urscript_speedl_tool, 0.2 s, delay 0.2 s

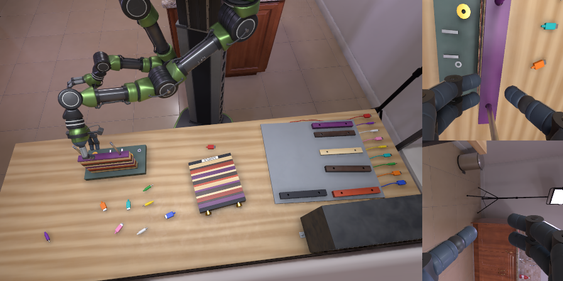R -720 956 809, -90 26 -36, -24 -97 -10, 34, tips 0 -26 146, 12 25 146, -12 25 146. L -483 863 411, 2 99 -15, 11 -16 -98, 26, tips 0 22 144, 12 -21 145, -12 -21 145. Base. Camera 1923, 0 88 47, 100 0 0

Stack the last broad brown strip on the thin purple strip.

speedl(in_tool([0.000, 0.000, 0.000, 0.00, 0.00, 0.00]), a=5) # right
rq_move(186) # right
set_thumb([0.000, 0.000, 0.000]) # right
set_index([0.000, 0.000, 0.000]) # right
set_middle([0.000, 0.000, 0.000]) # right
speedl(in_tool([0.001, 0.007, -0.108, 0.21, -0.03, -0.01]), a=5) # left
rq_move(189) # left
set_thumb([0.000, 0.009, 0.003]) # left
set_index([0.000, 0.000, 0.000]) # left
set_middle([0.000, 0.000, 0.000]) # left
set_base([0.000, 0.000, 0.00])
